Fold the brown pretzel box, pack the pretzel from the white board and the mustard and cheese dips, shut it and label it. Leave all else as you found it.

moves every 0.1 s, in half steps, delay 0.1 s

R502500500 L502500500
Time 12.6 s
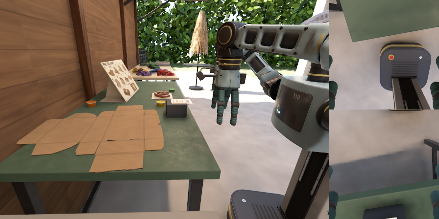C521 R573549454500600500483500401112t519434631i519566631m481566631r481434631e629501506 L547545366500600500517500599112t519566631i519434631m481434631r481566631e587504302

E494508
E481526
L502498500 E469542
R502498500 E469542
hold
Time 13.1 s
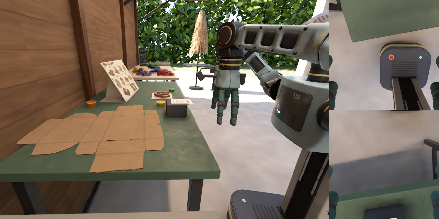C521 R573549454500600500483500401112t519434631i519566631m481566631r481434631e629501506 L547545366500600500517500599112t519566631i519434631m481434631r481566631e587504303

hold
hold
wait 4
R502498500 L502498500
R502490500e498490500 L502490500e500490500
R502476500e498478500 L502476500e500478500
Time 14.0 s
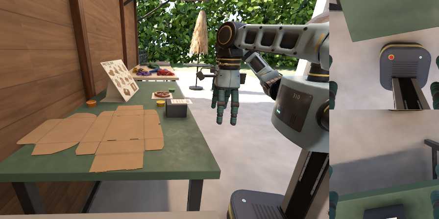C521 R573548454500600500483500401112t519434631i519566631m481566631r481434631e629501506 L547545366500600500517500599112t519566631i519434631m481434631r481566631e587504303

R502462500e498462500 L502462500e500462500
R502448500e500450498 L502448500e498452502
R502434500e499442496 L502434500e500444502
R502432500e499440496 L502432500e499442504
R502434500e498442498 L502434500e500442502
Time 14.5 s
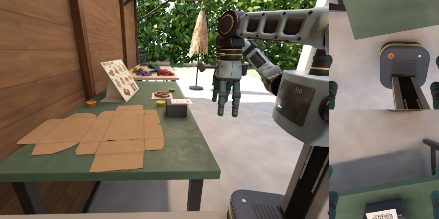C521 R573541454500600500483500401112t519434631i519566631m481566631r481434631e629494506 L547537366500600500517500599112t519566631i519434631m481434631r481566631e587496303

R502440500e498444498 L502440500e498442502
R502444500e498444500 L502444500e498444500
R502444500e498444500 L502444500e498444500
R502444500e498442500 L502444500e498444500
R502442500e498442500 L502442500e500442500
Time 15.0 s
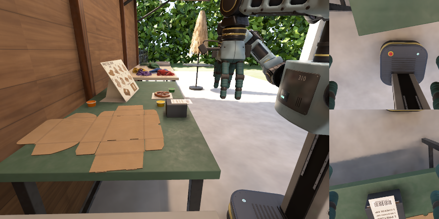C521 R573528454500600500483500401112t519434631i519566631m481566631r481434631e629480506 L547524366500600500517500599112t519566631i519434631m481434631r481566631e587483303

R502442500e498442498 L502442500e500442500
R502442500e498442498 L502442500e500442500
R502442500e498442498 L502442500e500442500
R502442500e498442500 L502442500e498442500
R502440500e498440500 L502440500e498442500
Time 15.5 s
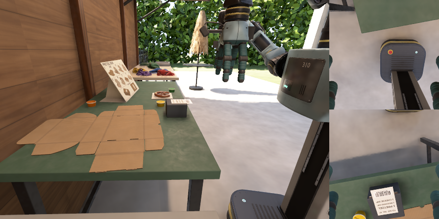C521 R573517454500600500483500401112t519434631i519566631m481566631r481434631e629471506 L547514366500600500517500599112t519566631i519434631m481434631r481566631e587474303

R504440499e498440500 L502440500e498440500
R504444499e498440500 L502444500e500442500
R502454500e498446500 L504454499e500446498
R502470500e498462500 L504468499e500462498
hold
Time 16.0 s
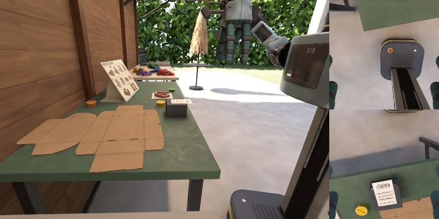C521 R573506454500600500483500401112t519434631i519566631m481566631r481434631e629458506 L547502366500600500517500599112t519566631i519434631m481434631r481566631e587460303

hold
R502496500
L502498500
hold
hold
B502499501
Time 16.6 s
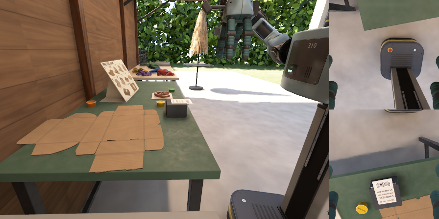C521 R573505454500600500483500401112t519434631i519566631m481566631r481434631e629457506 L547501366500600500517500599112t519566631i519434631m481434631r481566631e587460302

B507496504
B516492508
B526487513
B534483517
B541480521
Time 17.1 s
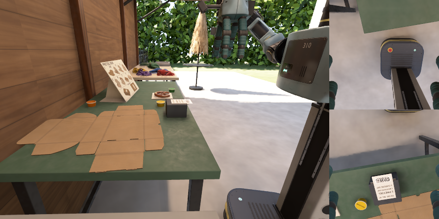C521 R566504456500600500486500401112t519434631i519566631m481566631r481434631e620457509 L543501368500600500514500599112t519566631i519434631m481434631r481566631e583460305

B548477524
B553475527
B556473529
B557472530
B558472529
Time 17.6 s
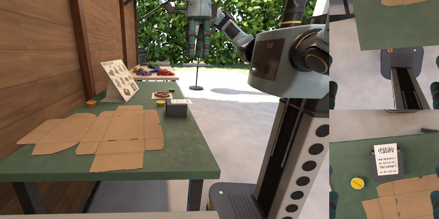C521 R532505465500600500496500400112t519434631i519566631m481566631r481434631e577457524 L518501374500600500504500600112t519566631i519434631m481434631r481566631e564460317

B557473528
B554475527
B550476526
B544479523
B537482519
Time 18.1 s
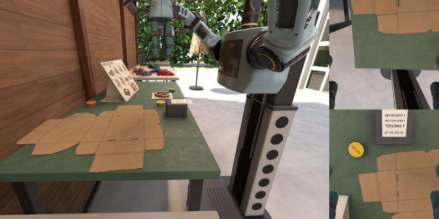C521 R501505469500600500506500400112t519434631i519566631m481566631r481434631e545457532 L496501378500600500494500600112t519566631i519434631m481434631r481566631e549459324

B529486515
L506498497 B520489511
B511494506
hold
hold
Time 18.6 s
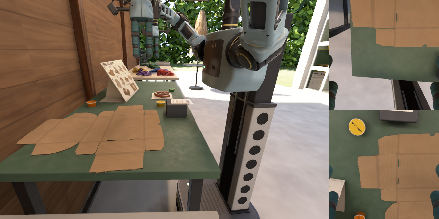C521 R485505471500600500511500401112t519434631i519566631m481566631r481434631e526457535 L484501379500600500489500599112t519566631i519434631m481434631r481566631e540459328

hold
hold
hold
hold
hold
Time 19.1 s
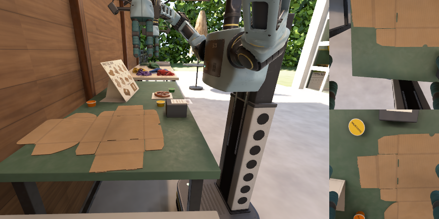C521 R485505470500600500511500401112t519434631i519566631m481566631r481434631e526457535 L484501379500600500489500599112t519566631i519434631m481434631r481566631e540460328

hold
hold
hold
hold
hold
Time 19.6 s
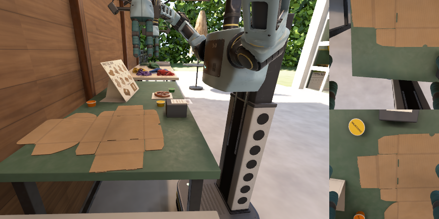C521 R485505470500600500511500401112t519434631i519566631m481566631r481434631e526457535 L484501379500600500489500599112t519566631i519434631m481434631r481566631e540460328

hold
hold
hold
hold
hold
L502500500
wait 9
L499504506504500500500
L496512516512502499500
L491524529524502499500e495512493
L483534543538500498500e493518491
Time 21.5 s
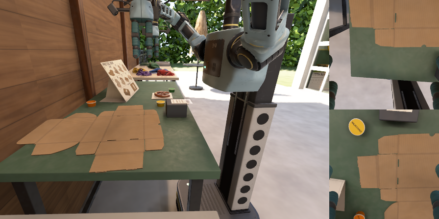C521 R485505470500600500511500401112t519434631i519566631m481566631r481434631e526457535 L484502380500600502489498599112t519566631i519434631m481434631r481566631e540460328

L478544556551498497500e491526487
L469548569562494499500e490534483
L458548578574488500500e488542479
L443546579584478503500e491548475
L426542571590464505500e493556471
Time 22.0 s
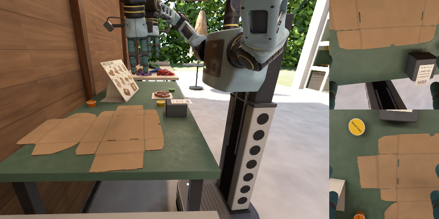C521 R485505470500600500511500401112t519434631i519566631m481566631r481434631e526457535 L479510392502594535488466593112t519566631i519434631m481434631r481566631e538465325

L404540552594448508500e497562468
L381540524591430510500e502566466
L347504484593408514500e508564467
L311450426597382518500e515558467
L286410353597358516500e521548470
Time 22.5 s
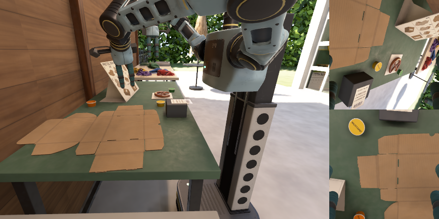C521 R485505470500600500511500401112t519434631i519566631m481566631r481434631e526457535 L459516403477557579466419548112t519566631i519434631m481434631r481566631e537476320

L289414269592338508500e525542472
L321454196581326492500e527540475
L373512215590344463500e510546483
L420562309617384438500e486558495
L451594412648420427500e465570506
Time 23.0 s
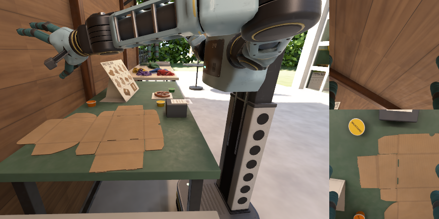C521 R485505470500600500511500401112t519434631i519566631m481566631r481434631e526457535 L419503361409516538467418454112t519566631i519434631m481434631r481566631e541484315

L468608483667440425500e456578514
L480614514671448425500e460582516
Re498502498 L495612508659448424500e470576515
L517608472633446421500e489560507
L548602427603448416500e509534495
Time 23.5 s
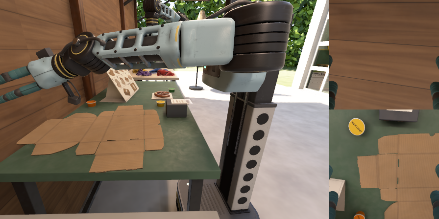C521 R485505470500600500511500401112t519434631i519566631m481566631r481434631e526457535 L411523351409537521485519403112t519566631i519434631m481434631r481566631e534498317

L577592403577458416500
L596574408565470420500
L602550428558482430500
L598530450552492443500
L586510469545498454500
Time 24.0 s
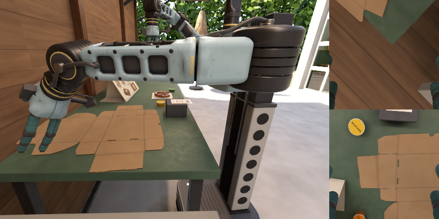C521 R486504470500600500511500401112t519434631i519566631m481566631r481434631e526457535 L425542336431567528536564432112t519566631i519434631m481434631r481566631e539502314

L570500481538502466500
L553492490529504477500
L537492494520504486500
hold
L510496499504502496500
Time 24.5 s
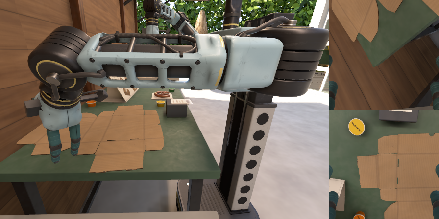C521 R485504470500600500511500401112t519434631i519566631m481566631r481434631e526457535 L439543331448572546552570451112t519566631i519434631m481434631r481566631e544503312

hold
hold
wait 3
L502496502
L504496502
hold
